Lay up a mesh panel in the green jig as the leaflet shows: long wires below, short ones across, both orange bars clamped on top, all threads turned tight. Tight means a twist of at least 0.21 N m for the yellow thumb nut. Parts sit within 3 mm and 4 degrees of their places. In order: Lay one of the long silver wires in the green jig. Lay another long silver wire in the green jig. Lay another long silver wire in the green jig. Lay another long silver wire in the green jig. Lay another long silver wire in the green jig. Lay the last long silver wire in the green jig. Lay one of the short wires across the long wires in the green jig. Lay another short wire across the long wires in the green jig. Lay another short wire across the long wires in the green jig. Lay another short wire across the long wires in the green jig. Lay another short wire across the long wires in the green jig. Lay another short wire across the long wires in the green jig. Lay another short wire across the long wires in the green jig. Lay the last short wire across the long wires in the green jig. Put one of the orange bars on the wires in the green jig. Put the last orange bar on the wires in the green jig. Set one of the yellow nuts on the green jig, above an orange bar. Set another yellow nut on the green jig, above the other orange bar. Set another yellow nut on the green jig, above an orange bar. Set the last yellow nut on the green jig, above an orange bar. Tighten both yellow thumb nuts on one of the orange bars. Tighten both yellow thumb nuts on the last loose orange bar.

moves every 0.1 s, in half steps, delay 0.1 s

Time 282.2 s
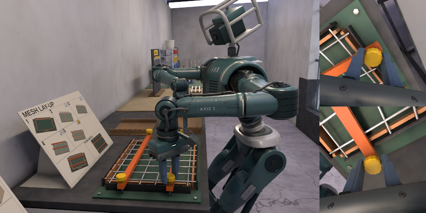C513 R521595532500600500414500552031e499533603 L505596422500600500414500449031e580538416

R500500500500612500500 L500500502500614500500e500500500
R500500498502610500500 L500500502500610500500
R500500498502612500500 L500500502500612500500
R502500499500610500500 L500500502500610502500
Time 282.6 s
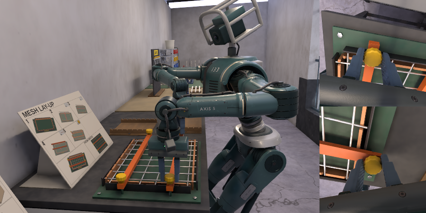C513 R521595532500600500490500600031e499532603 L505596422501600500408500539031e580538416

R503500497500610500500 L500500502500612502500
R501500496500610500500e501490496 L498500501500612502500
R501500496500610500500 L497500503500612502500
R501500496500612500500 L497500503500612502500
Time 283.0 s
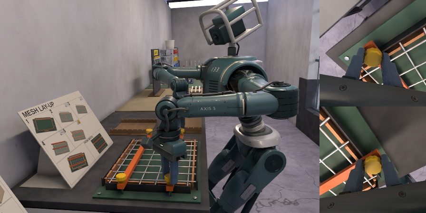C513 R521595532500600500566500575031e499531603 L505597422500600500466500594031e580537416

R501500494500610500500 L497500503500610502500
R501500494500610500500 L497500503500612502500
R499500494500610500500 L497500503500612502500
R499500494500612500500e501490496 L497500503500612502500
